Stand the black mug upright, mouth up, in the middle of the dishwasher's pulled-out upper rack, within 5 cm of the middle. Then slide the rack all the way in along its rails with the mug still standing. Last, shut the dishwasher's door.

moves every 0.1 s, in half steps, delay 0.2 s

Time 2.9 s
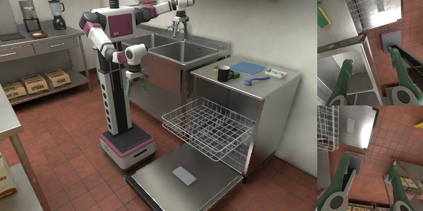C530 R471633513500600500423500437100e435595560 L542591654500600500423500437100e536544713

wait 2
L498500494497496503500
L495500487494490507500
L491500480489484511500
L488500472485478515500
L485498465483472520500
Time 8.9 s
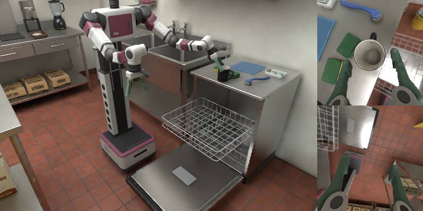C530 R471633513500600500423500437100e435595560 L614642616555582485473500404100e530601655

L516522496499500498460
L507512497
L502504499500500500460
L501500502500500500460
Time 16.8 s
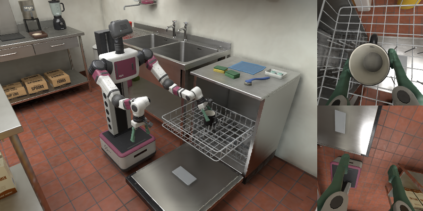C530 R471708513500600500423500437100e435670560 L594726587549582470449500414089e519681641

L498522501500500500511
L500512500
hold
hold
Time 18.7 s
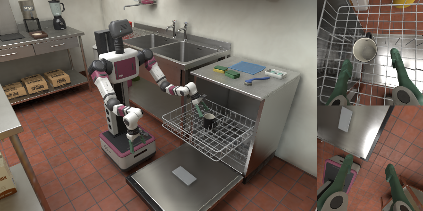C530 R465729511515599506436514424081e426677560 L582717589546583469446498416098e514688647

R464588518499480472460 L413498433501518517460
R462584523498482470460 L413498433501518517460
R461582530498482470460 L413498435501518517460
R458578533495484472460 L413496435501518517460
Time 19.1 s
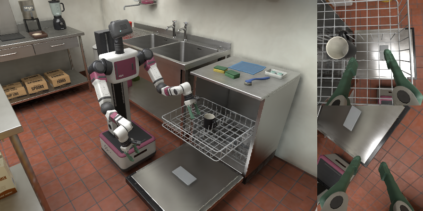C530 R458749514533594511454526415045e415685562 L563715576532588464437492423066e507687639

R456574540492486471500 L413498435503518518460
R454570546489488470500 L414500437503518516460
R451566549487490471500 L418510439502516514466
R449560554484494472500 L424524443502514514500
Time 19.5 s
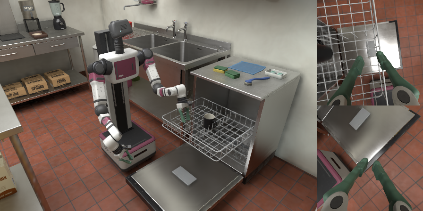C530 R449766522552585512471531410009e402692567 L544714562516591463429484431030e499684628

R448554557480496474500 L446548460502510510500
R447550560479498476500 L471570478501506506500
R447544564478500479500 L491578493
R448538566474504481500 L504572505499500498500
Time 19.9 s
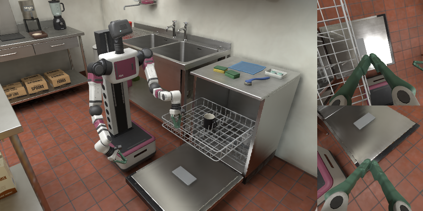C530 R438779534568573505480524405000e390697576 L530722551505593464424480438000e493679621

R449532563474506485500 L521546519500500496500
R452526560476506491500 L539520531502500495500
R462518549480506493500 L552504541503500492500
R472512536485504496500 L561504550506500489500
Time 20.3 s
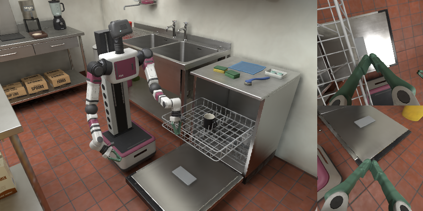C530 R426787548576564489479509403000e379700588 L531735553505593464424480438000e494680622

R486504519493502499500 L573504558509500485500
L580502566510500483500
L586500570509500481500
R502500499 L586500570511500480500
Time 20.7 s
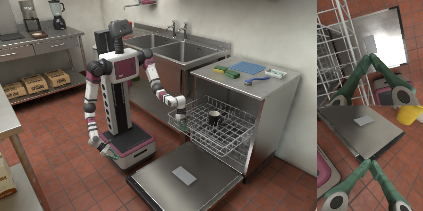C530 R421789554577561481476500403000e374701594 L545735564514594469422491438000e498683627

L586500570511500480500
L585498568511500480500
L585498568511500480500
L584498569510500478500
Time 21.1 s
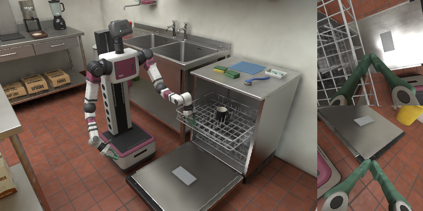C530 R421789554577561482476501403000e374701594 L564735579528593477422508438000e505686635

L584500569510500478500
L584500569511500480500
L584498569511500480500
L584498569511502480500
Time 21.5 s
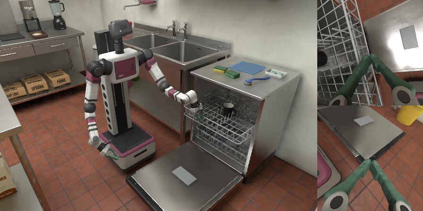C530 R421789554577561482476501403000e374701594 L583735594542589484425525439000e512686642

L584498569511502480500
L583496567511502480500
L573496558510502483500
L560498548509502485500
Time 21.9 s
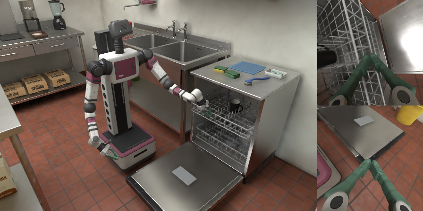C530 R421789554577561482476501403000e374701594 L602735609555583491429541443000e520683647

L544500538506500489500
L533498527503500492500
L523498518502500495500
L516500513
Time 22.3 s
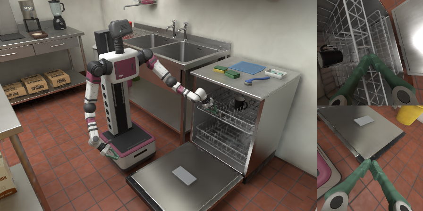C530 R421789554577561482476501403000e374701594 L614735619563578495433551446000e526678648

hold
L505500507
L504500505
hold
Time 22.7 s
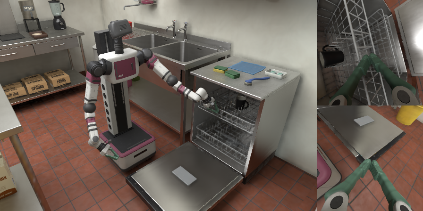C530 R421789554577561482476501403000e374701594 L616734621564577495433552447000e528676647

L504500505
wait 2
R503498501 L505500507
hold
L505500507501500497500
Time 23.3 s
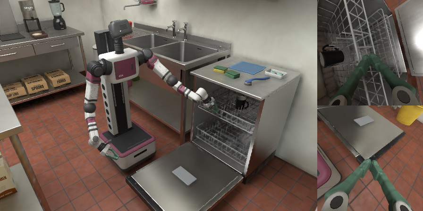C530 R421789554577561482476501403000e374701594 L616734621564577495433552446000e527676647

hold
hold
L480498493500500500500
L451498482
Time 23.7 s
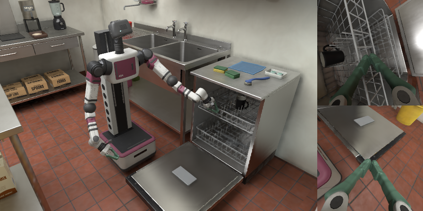C530 R421789554577561482476501403000e374701595 L616734621565576495434553447000e527677648

R498500501 L418504485497496503500
L400510501492494506500
L396520522489492509500
L400528541487488510500
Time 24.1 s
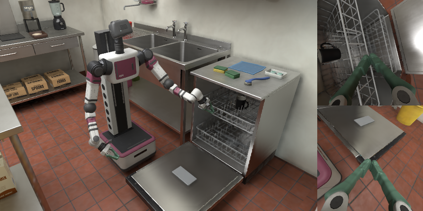C530 R422789554577561482476501403000e374701595 L604735619564577496434551444000e520686654

L403530548487488510500
L404530550484490509500
L401528549481492506500
L401526549478494505500
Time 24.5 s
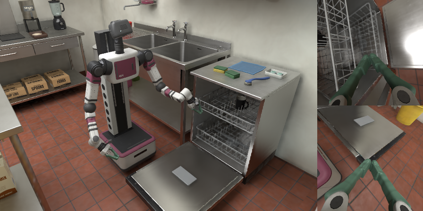C530 R421789554577561481476501403000e374701595 L583740628559580492436541435000e504698668

L403526548473496503500
L402524546467498499500
L405520543465500495500
L410518538465500493500
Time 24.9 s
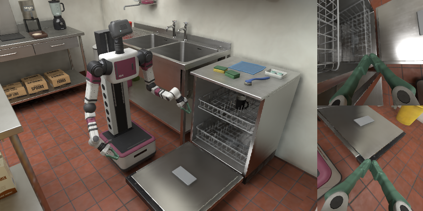C530 R421789554577561482476501403000e374701595 L561746638558579480438527427000e484704683

L417516535464500492500
L425512532466502491500
L439508526473502492500
L458506518481500495500
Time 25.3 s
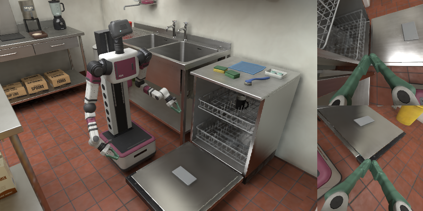C530 R421789554577561482476501403000e374701595 L542749647562567460439510422000e458700696

L480504509490500498500
L494502502497500499500
hold
hold
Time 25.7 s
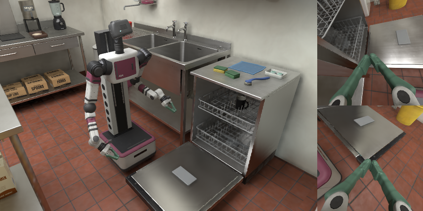C530 R421789554577561482476501403000e374701595 L535750650564560452439503421000e447695700

hold
hold
hold
L502502499
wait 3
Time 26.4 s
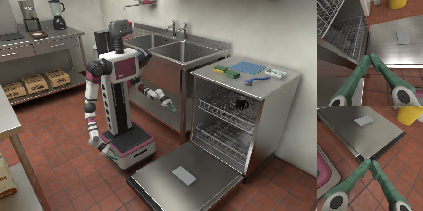C530 R421789554577561482476501403000e374701595 L535751650564560452439503421000e448696700

R500502500 L500502500
R500508500e500508500 L500508500e500508500
R500516500e497518503 L500514500e500518500
R500524500e497526503 L500522500e498526501
R500530500e498532501 L500532500e500532500
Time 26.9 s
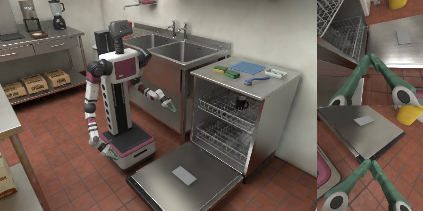C530 R421790554577561482476501403000e374701594 L535752650564560452439503421000e448696700

R500538500e503538497 L500540500e500538500
R500546500e510540487 L500546500e502542499
R500550500e515540478 L500548500e504542498
R500548500e512538482 L500546500e502540499
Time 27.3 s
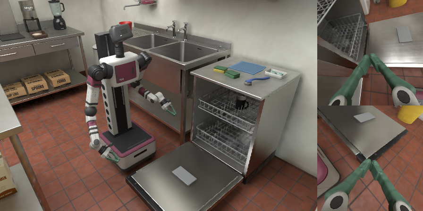C530 R421798554577561482476501403000e374708594 L535760650564560452439503421000e448703700

R499542498e504540494 L500542500e500540500
R497540499e498540501 L500538500e500540500
R498540501e498540501 L500538500e500540500
R500538500e497540503 L500538500e500540500
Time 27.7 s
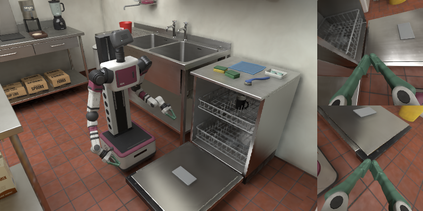C530 R421808554577561482476501403000e376717591 L535770650564560452439503421000e448712700

R500540500e500540500 L500540500e500540500
R500540500e499540503 L500538500e500540500
R502540499e502540499 L500540500e500540500
R500540500e502540499 L500540500e500540500
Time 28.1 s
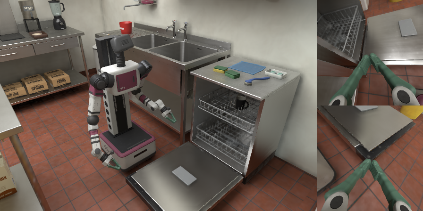C530 R421817554577561482476501403000e376726591 L535778650564560452439503421000e448721700

R500538500e499540503 L500538500e500540500
R500538500e496540506 L500538500e500540500
R500542500e502540499 L500542500e500540500
R500542500e500542500 L500540500e500542500
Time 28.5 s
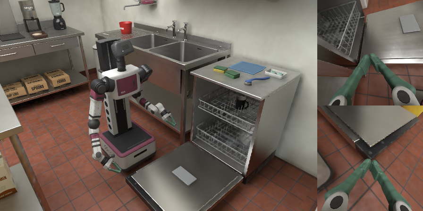C530 R421826554577561482476501403000e376735591 L535787650564560452439503421000e448730700

R500542500e500542500 L500540500e500542500
R498542501e501542497 L500542500e500542500
R500540500e499540503 L500540500e500540500
R500540500e499540503 L500540500e500540500
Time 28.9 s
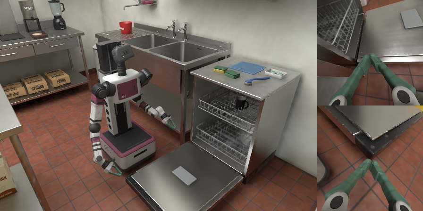C530 R421835554577561482476501403000e376744592 L535796650564560452439503421000e448739700

R500540500e500540500 L500540500e500540500
R500540500e500540500 L500540500e500540500
R500538500e499540503 L500538500e500540500
R500540500e500540500 L500540500e500540500
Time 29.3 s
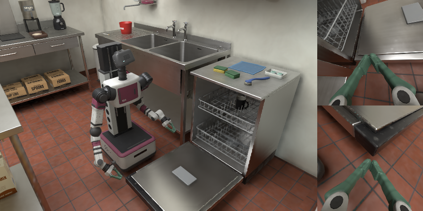C530 R421844554577561482476501403000e376753592 L535805650564560452439503421000e448748700

R500540500e500540500 L500540500e500540500
R500540500e500540500 L500540500e500540500
R500540500e501540497 L500540500e500540500
R500540500e500540500 L500540500e500540500
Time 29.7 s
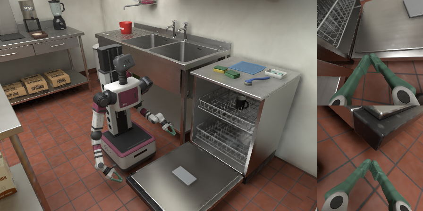C530 R421852554577561482476501403000e376762592 L535814650564560452439503421000e448757700

R500536500e493540509 L500536500e498540501
R500528500e482542523 L500528500e496538502
R500520500e484532520 L500520500e496528502
R500510500e494516507 L500512500e498514501
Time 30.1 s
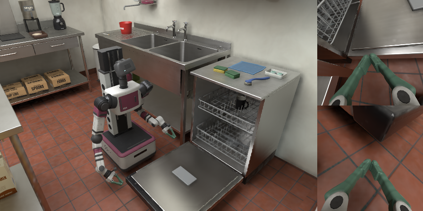C530 R421861554577561482476501403000e375770592 L535822650564560452439503421000e448765700

hold
hold
hold
hold
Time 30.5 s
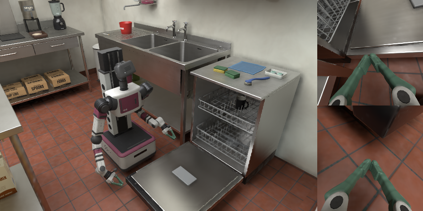C530 R421863554577561482476501403000e373775595 L535824650564560452439503421000e448769700

R525502493
R551504487
R563506484
R565504485
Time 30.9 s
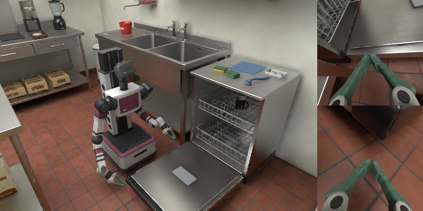C530 R425863553577561481476501403000e375775595 L535824650564560452439503421000e448769700

R564500486498500501500
R557496486498498501500
R536484493499496498500
R514470498501494497500
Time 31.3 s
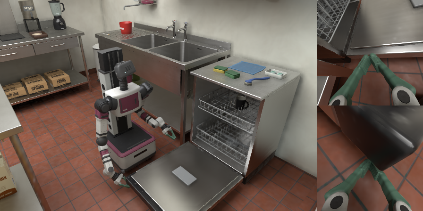C530 R439863550577561481477500403000e385776591 L535824650564560453439503421000e448769700

R504458500501492497500
R502448499499490498500
R504428500498484496500
R505408502499476494500
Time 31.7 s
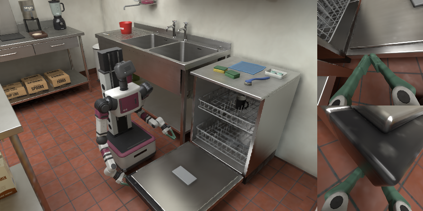C530 R442856550579560486482501402000e384777595 L535824650564560453439503421000e448769700

R508396503501472491500
R510392504501472491500
R513388505502472490500
R516386506503472492500
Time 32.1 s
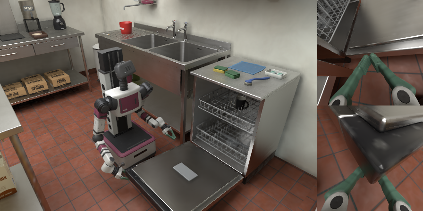C530 R443837551583556500499501400000e375776600 L535824650564560453439503421000e448769700

R521388508503474492500
R524388511505474491500
R527388512505474491500
R530388513505474491500
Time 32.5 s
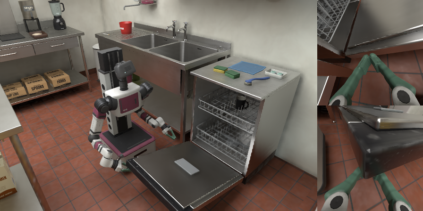C530 R446814553584552516518502402000e368773597 L535824650564560453439503421000e448769700

R533390516505476491500
R536390519506476493500
R538392523507476495500
R541394524508476494500
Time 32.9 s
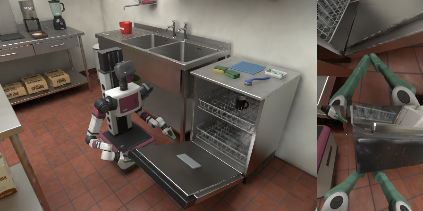C530 R452791557583547532534503406000e365770588 L535824650564560452439503421000e448769700

R543394525508476492500
R547394528508476492500
R550396531508478492500
R553398532508480492500
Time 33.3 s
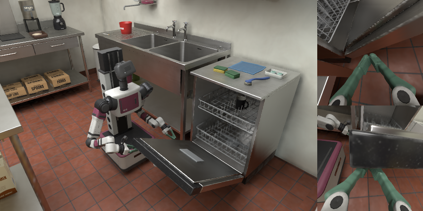C530 R460770562577542547550506413000e370767576 L535824650564560453439503421000e448769700

R557400532508480492500
R558402534508482492500
R561404535508482492500
R563406536508484492500
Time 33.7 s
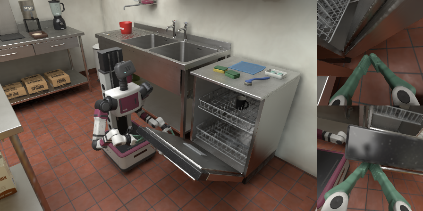C530 R471750569571537560562507422000e385764565 L535824650564560453439503421000e448769700

R566410537510484493500
R567412541510484493500
R572416541508486494500
R575418542508488494500
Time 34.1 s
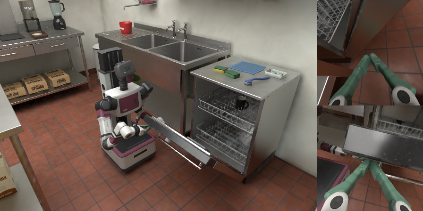C530 R483732576564531570572509431000e406759560 L535824650564560453439503421000e448769700

R575422544508488494500
R578424545508488494500
R580428544508490494500
R582430545509490496500 L503498497
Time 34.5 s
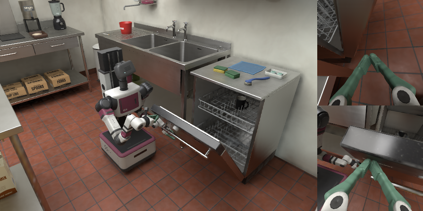C530 R498716585557525578579510439000e429751562 L535824650564560453439503421000e448769700

R582434545509492496500 L514490481498500494500
R585438546509492496500 L527478460498500490500
R588442547509492496500 L539468440496500486500
R589446547507494497500 L547460428495500483500
